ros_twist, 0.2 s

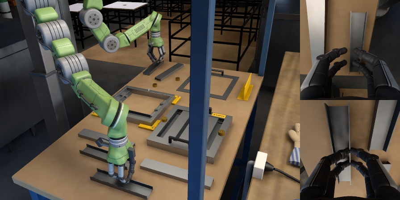R 588 -445 19, 0 0 -100, -5 100 0, 0, tips 18 -6 146, 18 6 146, -18 6 145, -18 -6 145. L 254 458 62, 0 0 -100, -100 -3 0, 13, tips 18 15 146, 18 -15 146, -18 -15 146, -18 14 146. Base. Camera 1030 -998 709, -44 75 -49, 88 47 -5

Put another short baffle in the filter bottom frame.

right_twist: {linear: {x: -0.013, y: 0.020, z: 0.082}, angular: {x: 0.00, y: 0.00, z: 0.00}}
right_gripper: {position: 0.000}
right_thumb: {thumb_x: 0.000, thumb_y: 0.000, thumb_z: 0.000}
right_index: {index_x: 0.000, index_y: 0.000, index_z: 0.000}
right_middle: {middle_x: 0.000, middle_y: 0.000, middle_z: 0.000}
right_ring: {ring_x: 0.000, ring_y: 0.000, ring_z: 0.000}
left_twist: {linear: {x: 0.000, y: 0.000, z: 0.000}, angular: {x: 0.00, y: 0.00, z: 0.00}}
left_gripper: {position: 0.013}
left_thumb: {thumb_x: 0.000, thumb_y: 0.000, thumb_z: 0.000}
left_index: {index_x: 0.000, index_y: 0.000, index_z: 0.000}
left_middle: {middle_x: 0.000, middle_y: 0.000, middle_z: 0.000}
left_ring: {ring_x: 0.000, ring_y: 0.000, ring_z: 0.000}
cmd_vel: {linear: {x: 0.000, y: 0.000}, angular: {z: 0.00}}
